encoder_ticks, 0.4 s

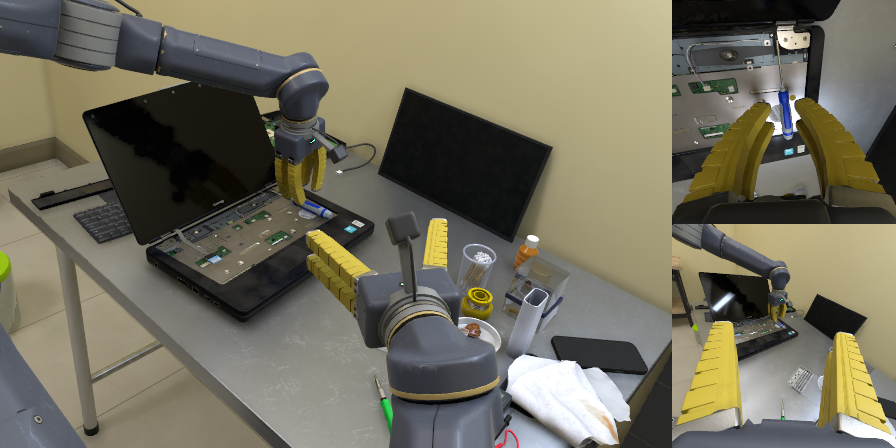R joints -2 63 -14 121 -51 23 -88, 508 -274 1038, 60 80 -7, 80 -59 10, 110. L joints 71 9 -84 43 -137 84 -69, 796 117 819, 18 3 -98, 97 15 19, 29. Camera 19 -612 1428, 65 53 -54, 68 -72 11
2024,2769,1889,3425,1465,2315,1047,110,2855,2146,1089,2533,487,3001,1267,29

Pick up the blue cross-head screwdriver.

2024,2768,1889,3425,1465,2316,1046,110,2831,2109,1098,2441,500,2948,1238,29
